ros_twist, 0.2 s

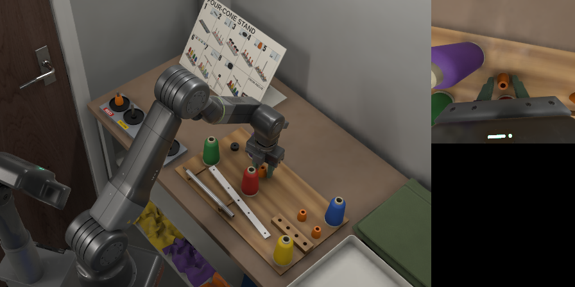R 528 -329 30, 0 0 -100, -33 -95 0, 41. Base. Camera -595 -490 1469, 63 18 -76, 28 -96 1

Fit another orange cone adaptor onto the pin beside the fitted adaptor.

twist: {linear: {x: 0.000, y: 0.000, z: 0.000}, angular: {x: 0.00, y: 0.00, z: 0.00}}
gripper: {position: 0.024}
cmd_vel: {linear: {x: 0.000, y: 0.000}, angular: {z: 0.00}}
